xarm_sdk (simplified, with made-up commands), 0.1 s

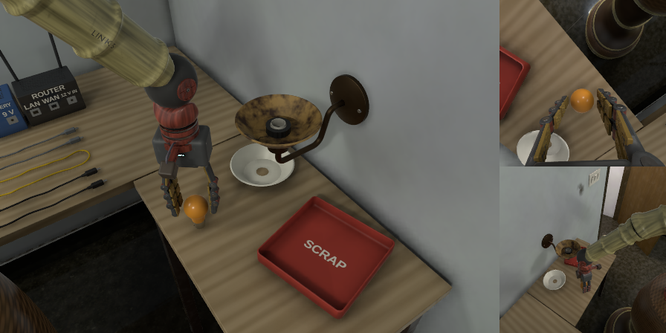R 452 256 70, -1 0 -100, -93 37 1, 62. Camera 438 -292 662, 17 71 -68, 96 -27 -5
arm.set_servo_cartesian([452.1, 256.0, 70.3, 179.6, -0.3, -111.9])
arm.set_gripper_position(398)

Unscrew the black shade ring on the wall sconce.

arm.set_servo_cartesian([453.5, 256.5, 96.4, 179.6, -0.4, -119.1])
